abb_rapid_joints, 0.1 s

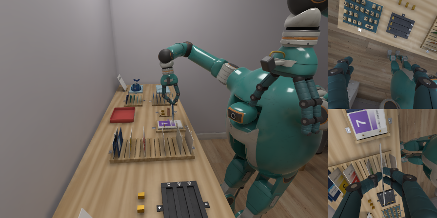R joints 116 93 -91 120 -59 82 73, 362 -265 235, -10 18 -98, -90 41 17, 0, tips 0 -7 145, 12 7 146, -12 7 146. L joints 11 140 27 104 -36 94 -57, 328 292 407, 0 0 -100, 0 -100 0, 126, tips 0 75 145, 12 -74 147, -12 -74 147. Torso joints 465. Base. Camera 707 560 580, -31 -86 -40, -94 34 0
T_ROB_R: MoveAbsJ [115.9,93.3,-91.2,119.9,-58.6,82.2,72.6], vmax, fine, tool0;
T_ROB_R: g_MoveTo 0.0;
T_ROB_R: Set_thumb [0.0,-6.9,144.8];
T_ROB_R: Set_index [11.5,6.7,146.4];
T_ROB_R: Set_middle [-11.5,7.0,146.1];
T_ROB_L: MoveAbsJ [11.3,140.2,27.4,103.7,-36.2,94.4,-56.9], vmax, fine, tool0;
T_ROB_L: g_MoveTo 126.1;
T_ROB_L: Set_thumb [0.0,75.1,145.4];
T_ROB_L: Set_index [11.5,-74.1,146.5];
T_ROB_L: Set_middle [-11.5,-74.1,146.5];
Set_torso [465.0];
Set_base [0.0,0.0,0.0];

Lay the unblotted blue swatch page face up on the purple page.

T_ROB_R: MoveAbsJ [111.8,100.3,-92.0,115.9,-50.8,81.5,68.5], vmax, fine, tool0;
T_ROB_R: Set_thumb [0.0,7.0,137.8];
T_ROB_R: Set_index [11.5,-6.0,140.5];
T_ROB_R: Set_middle [-11.5,-3.4,141.6];
Set_base [0.0,-0.1,0.0];
